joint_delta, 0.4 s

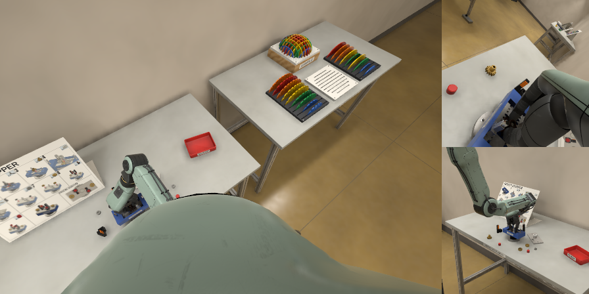R joints -30 15 75 37 -89 -99, 419 342 80, 7 6 -100, -60 80 0, 5, tips 19 37 149, 22 71 151, 8 52 90, -14 48 79. Torso joints 842. Base. Camera 98 -10 988, 53 -8 -85, -15 -99 0

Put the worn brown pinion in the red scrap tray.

R500498512500492507495t501505499i501496497m500500496r500500496 B500500500
